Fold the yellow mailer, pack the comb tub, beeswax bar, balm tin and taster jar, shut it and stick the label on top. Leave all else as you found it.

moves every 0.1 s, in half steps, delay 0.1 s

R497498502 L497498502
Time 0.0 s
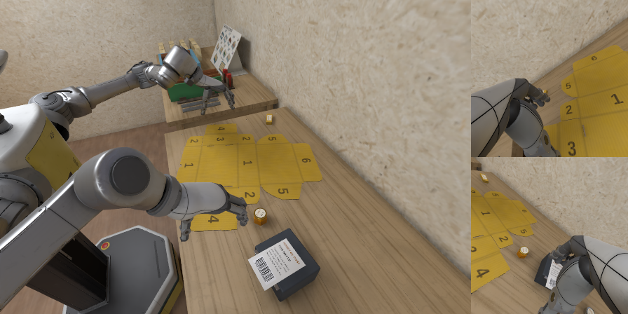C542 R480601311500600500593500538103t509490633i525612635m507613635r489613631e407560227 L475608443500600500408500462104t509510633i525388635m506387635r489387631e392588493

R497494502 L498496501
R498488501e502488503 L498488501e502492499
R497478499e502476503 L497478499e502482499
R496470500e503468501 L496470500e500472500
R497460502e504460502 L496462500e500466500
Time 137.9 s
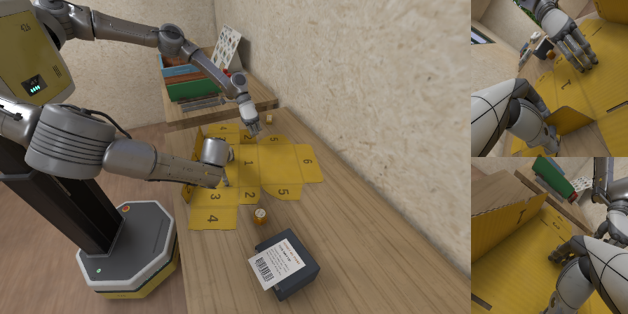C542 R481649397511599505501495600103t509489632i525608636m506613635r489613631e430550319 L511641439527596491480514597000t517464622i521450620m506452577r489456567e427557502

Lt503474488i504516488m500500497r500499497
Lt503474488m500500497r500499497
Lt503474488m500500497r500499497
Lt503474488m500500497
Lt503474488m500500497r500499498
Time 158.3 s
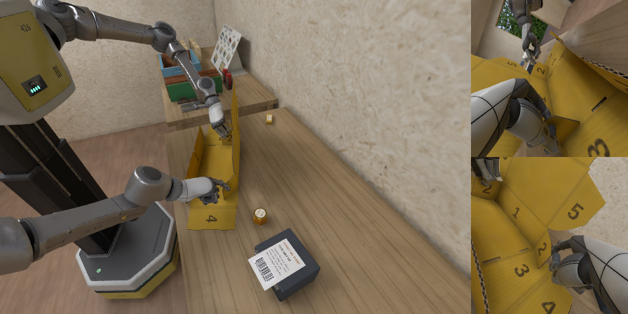C542 R470642356519598508590479538000t527586602i531619631m505544571r489540563e394558276 L483640439548587489498514599000t517464621i521449620m507451568r489454560e412558527

R479500543 Lt503475489
R490502522i501500500 Lt503475489
Lt503475490
Lt503475490
Lt503475490
Lt503475489
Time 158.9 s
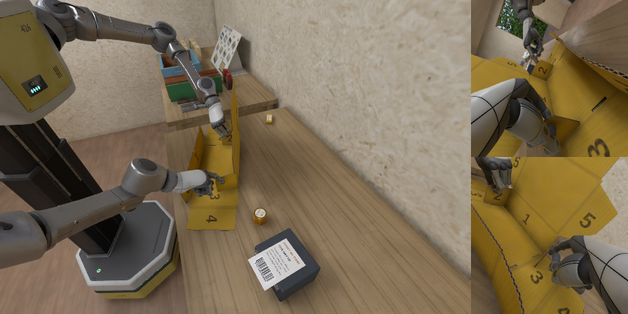C542 R466642363519598508590479538000t527586602i531619631m505544571r489540563e396560279 L483640439548587489499514599000t517464621i521449620m507451568r489454560e412558527

R499500503 Lt503475489
R496500521 Lt503475490
R492500542i501500501 Lt503475490
R494500557 Lt503475489
R501500564i504501500e538514540 Lt503475489
R514500562i505501499 Lt503475489
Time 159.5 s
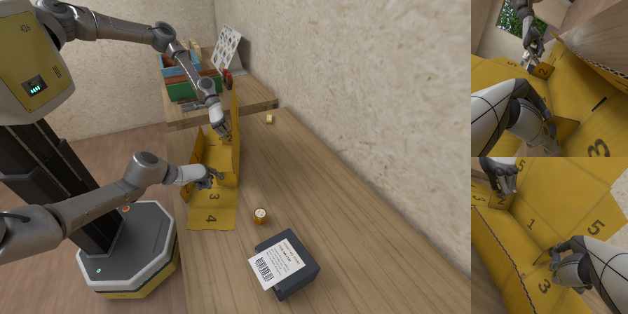C542 R465642373519598508590479537000t527586602i530617632m505544571r489540563e401564284 L483640439548587489498514599000t517464621i521449620m507451568r489454560e412558527

R524498551i504504498 Lt503475490
R523498535i502502499 Lt503475490
R520498518500500500500i501502499 Lt503475490
R510498508i500502499 Lt503475489
R504498502i500502499 Lt503475489
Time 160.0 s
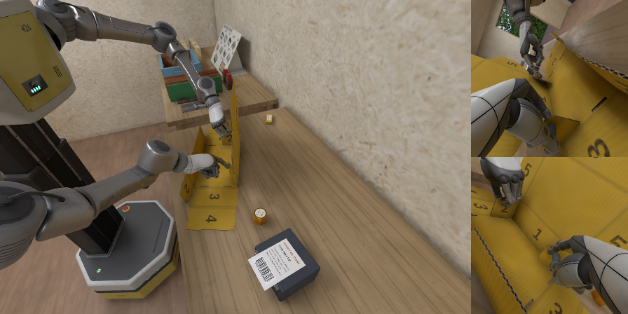C542 R470642382519598508590479538000t527586602i533618631m505544571r489540563e407565291 L483640439548587488499514599000t517464621i521449620m507451568r489454560e412558527

Ri500501499 Lt503475490
Ri499501499 Lt503475490
R500500500 Lt503475490
Lt503475489
Ri499501500 Lt503475489
Lt503475490
R502500499i499501500 Lt503475490
Ri499501500 Lt503475490
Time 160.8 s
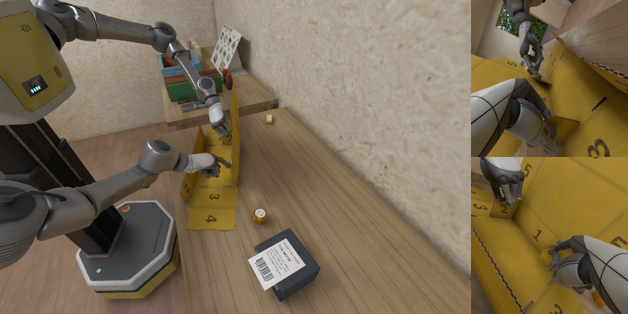C542 R471641382519598508590479538000t527586602i531619631m505544571r489540563e407565291 L483640439548587488499514599000t517464621i521449620m507451568r489454560e412558527

Lt503475489
Lt503475489
Lt503475490
Lt503475490
R494496494 Lt503475490
R480488486 Lt503475489
R472470473500494500500i500500499 Lt503475489
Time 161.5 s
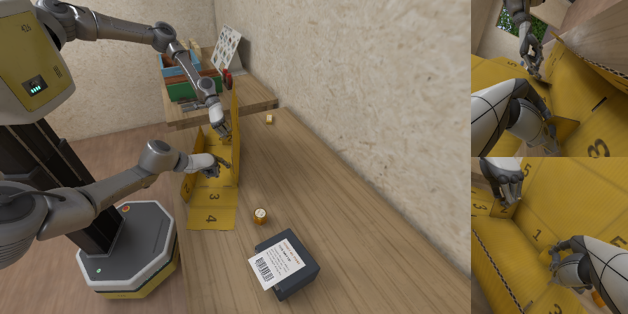C542 R470641381519598508590479538000t527586602i531619631m505544571r489540563e407565291 L483640439547587488499514599000t517464621i521449620m507451568r489454560e412558527

R475444454500480500500e480432447 Lt503475490
R473442444500468500500 Lt503475490
R461468446501462502500 Lt503475490
R450490451501462502500i500500501 Lt503475489
R446498453503462501500 Lt503475489
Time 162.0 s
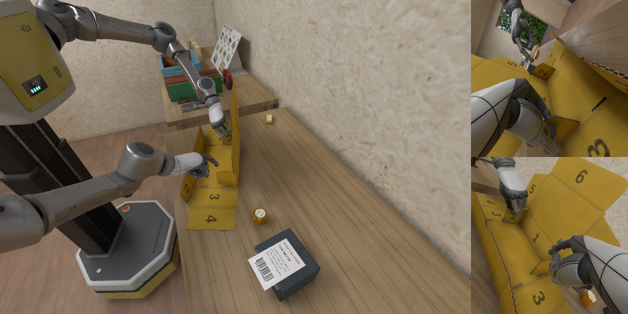C542 R462631370518598512581479555000t527586602i531619630m505544571r489540563e398551277 L483640439548587488499514599000t517464621i521449620m507451568r489454560e412558527

R446500453503462501500 Lt503475490
R448500452503462501500 Lt503475490
R446500453503462501500 Lt503475490
R446498453503462501500 Lt503475489
R450504455502462499500 Lt503475489
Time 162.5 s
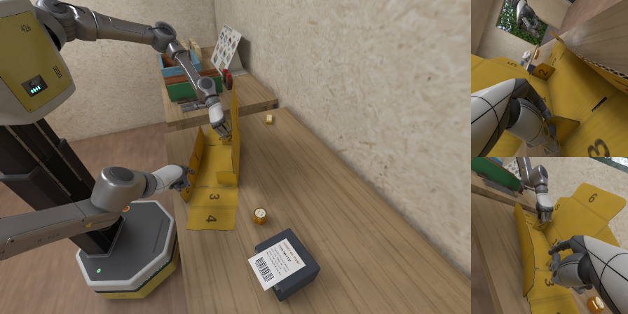C542 R446630356513597519553477581000t527586602i531619631m505544571r489540563e381543265 L483640439548587488499514599000t517464621i521449620m507451568r489454560e412559527

R459516459500464500500 Lt503475490
R477538469501466502500 Lt503475490
R504568484501470502500 Lt503475489
R533572492501480502500 Lt503475489
R558536496 Lt503475489
